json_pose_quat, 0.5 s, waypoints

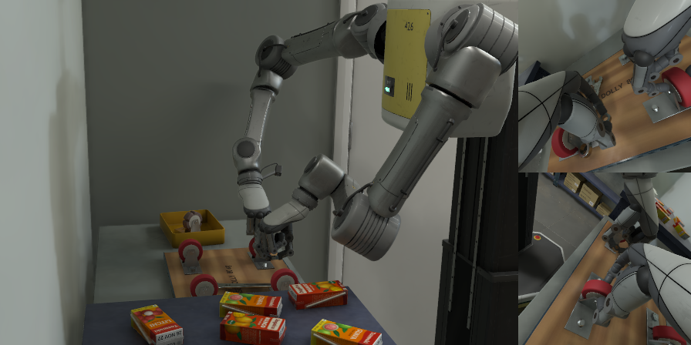R 363 -268 868, 0 -1 -100, -1 100 -1, 13, tips 16 30 122, 18 71 124, 7 48 69, -11 46 61. L 353 -144 870, 0 0 -100, -99 -16 0, 4, tips 17 -36 122, 18 -65 124, 7 -49 68, -11 -46 60. Base. Camera 688 1297 1445, -19 -95 -24, -98 19 2
{"right": {"position": [0.363, -0.268, 0.868], "rotation": [0.000, 0.007, -1.000, 0.003], "gripper": 0.013, "thumb": [0.016, 0.030, 0.122], "index": [0.018, 0.071, 0.124], "middle": [0.007, 0.048, 0.069], "ring": [-0.011, 0.046, 0.061]}, "left": {"position": [0.353, -0.144, 0.870], "rotation": [0.002, 0.761, -0.649, 0.000], "gripper": 0.004, "thumb": [0.017, -0.036, 0.122], "index": [0.018, -0.065, 0.124], "middle": [0.007, -0.049, 0.068], "ring": [-0.011, -0.046, 0.060]}, "base": [0.000, 0.000, 0.000]}

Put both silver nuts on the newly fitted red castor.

{"right": {"gripper": 0.019, "thumb": [0.016, 0.026, 0.122], "index": [0.017, 0.076, 0.123], "middle": [0.007, 0.047, 0.079], "ring": [-0.011, 0.043, 0.071]}, "left": {"position": [0.352, -0.145, 0.870], "gripper": 0.000, "thumb": [0.016, -0.044, 0.120], "index": [0.020, -0.058, 0.121], "middle": [0.007, -0.048, 0.068]}}
